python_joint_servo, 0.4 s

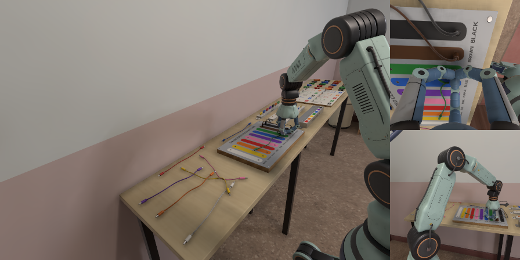R joints 41 17 100 10 53 162, 365 -310 35, 0 0 -100, -88 48 0, 0, tips 0 -8 133, 6 3 134, -6 4 133. Torso joints 87. Base. Camera 53 584 495, 66 -62 -42, -72 -69 -9
arm.servo_j([0.719, 0.295, 1.753, 0.180, 0.933, 2.824])
arm.gripper.move(0.000)
arm.move_thumb(0.000, -0.008, 0.133)
arm.move_index(0.006, 0.003, 0.134)
arm.move_middle(-0.006, 0.004, 0.133)
torso.move(0.087)
base.move(0.000, 0.000, 0.000)

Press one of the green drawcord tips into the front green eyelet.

arm.servo_j([0.718, 0.299, 1.759, 0.181, 0.923, 2.823])
arm.move_thumb(0.000, -0.005, 0.131)
arm.move_index(0.002, 0.001, 0.131)
arm.move_middle(-0.003, 0.002, 0.131)
